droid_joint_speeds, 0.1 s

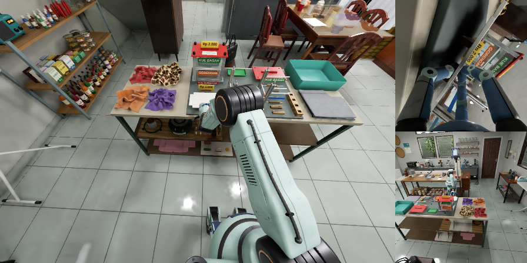R joints -21 56 94 27 -51 -13, 690 188 851, 94 -1 -35, 35 0 94, 2, tips 0 -14 146, 5 5 146, -5 5 146. Torso joints 270. Base. Camera 43 213 1507, 55 3 -84, 5 -100 0

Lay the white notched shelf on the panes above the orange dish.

[0.00, 0.06, 0.01, -0.07, -0.22, 0.06, 0.67, 0.000, 0.000, 0.000, 0.000, 0.000, 0.000, 0.000, 0.000, 0.000, 0.000, 0.000, 0.000, 0.00]
